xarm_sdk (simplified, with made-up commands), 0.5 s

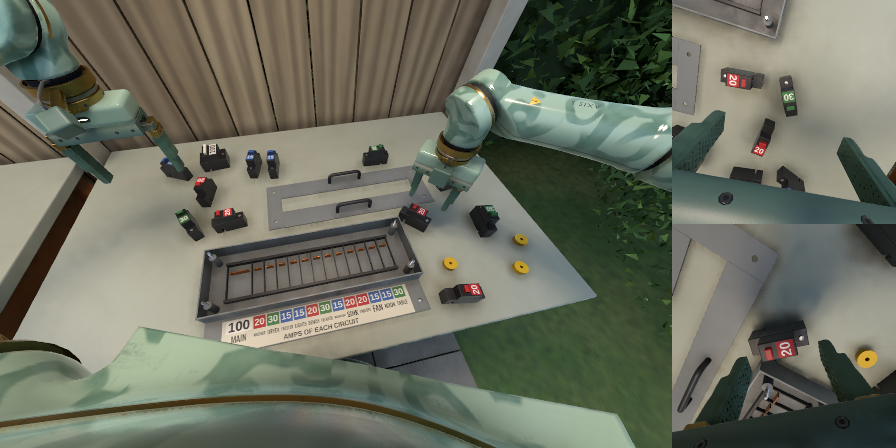R 500 -146 103, 0 0 -100, -42 -91 0, 66. L 387 403 212, -2 0 -100, -41 91 1, 110. Base. Head 9 56. Camera 140 12 492, 55 8 -83, 15 -99 0
right.set_servo_cartesian([500.0, -146.2, 102.7, -179.8, 0.1, -24.9])
right.set_gripper_position(508)
left.set_servo_cartesian([387.4, 403.1, 211.6, 179.5, -0.7, -155.9])
left.set_gripper_position(850)
base.move(0.0, 0.0, 0.0)
head.move(8.9, 56.3)

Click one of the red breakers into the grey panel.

right.set_servo_cartesian([500.5, -138.0, 84.3, -179.6, -0.1, -24.9])
left.set_servo_cartesian([386.9, 402.5, 211.9, 179.5, -0.7, -155.9])
base.move(-0.1, -0.1, 0.0)
head.move(8.7, 56.3)
